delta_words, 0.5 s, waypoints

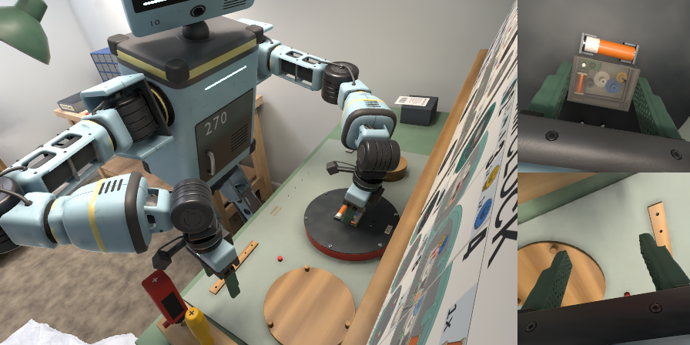R -173 522 386, -1 100 0, -71 -1 70, 70. L 148 584 601, -20 95 22, 61 -5 79, 61. Base. Camera 651, -10 57 82, 98 18 0

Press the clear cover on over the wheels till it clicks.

R right 0 L left 1 down 4 away 3 tipnear 4 close 10 B500500500
